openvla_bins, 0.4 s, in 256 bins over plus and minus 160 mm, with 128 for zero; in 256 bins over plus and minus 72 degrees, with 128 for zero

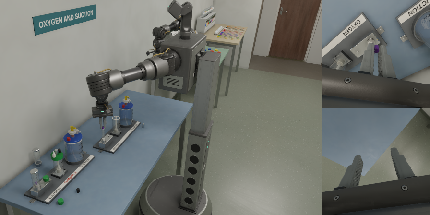R -28 -302 2259, -5 89 46, -46 -43 78, 52. L -335 106 1645, -6 89 46, -94 10 -31, 9. Base. Camera 1052, 6 -89 -46

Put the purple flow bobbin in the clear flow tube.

128 128 128 128 128 128 121 121 115 155 128 128 128 18 128 128 128
